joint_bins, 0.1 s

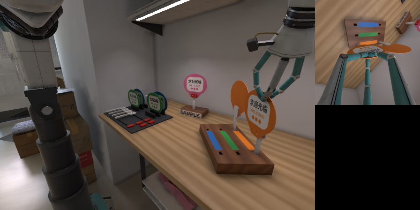R joints 47 94 -47 95 108 -68 -14, 500 -605 1083, 37 26 -89, 89 17 42, 0, tips 0 -4 199, 4 3 199, -6 4 200. Torso joints 453. Base. Camera -15 -716 1209, 61 73 -31, 75 -66 -4

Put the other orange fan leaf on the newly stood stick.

128 127 128 127 128 128 127 18 128 128 128 128 128 128 128 128 128 128 128 128 128
